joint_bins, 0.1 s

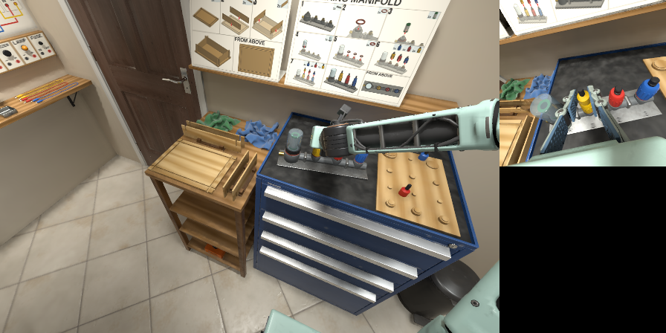R joints 33 43 66 120 -127 42 -73, 636 175 133, 79 15 -60, 19 -98 1, 25. Torso joints 431. Base. Camera -7 167 608, 63 28 -72, 40 -92 0

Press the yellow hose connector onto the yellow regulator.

128 128 128 128 128 128 128 23 128 128 128 128
